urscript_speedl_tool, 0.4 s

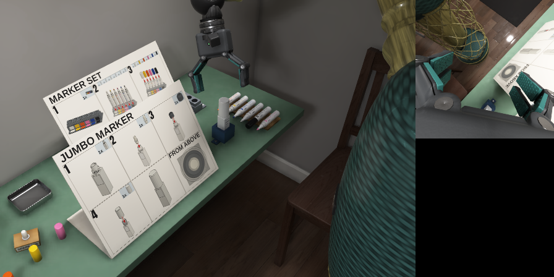R 35 627 913, 16 86 -49, -94 29 20, 112. Camera 933, 0 66 75, 100 0 0

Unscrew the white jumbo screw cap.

speedl(in_tool([-0.198, 0.041, 0.010, -0.35, -0.42, 0.34]), a=5)
rq_move(0)
